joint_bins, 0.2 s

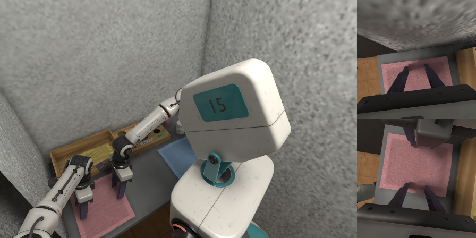R joints 112 -4 -112 83 -65 57 7, 431 137 834, 7 23 -97, 95 -30 0, 56. L joints 118 43 -123 104 95 -82 -52, 477 282 834, 8 24 -97, 96 -30 0, 56. Torso joints 241. Base. Camera -36 363 1666, 44 -61 -66, -79 -61 4

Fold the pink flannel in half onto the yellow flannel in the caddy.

127 128 127 128 127 126 129 112 126 128 128 128 126 130 129 112 128 128 128 128
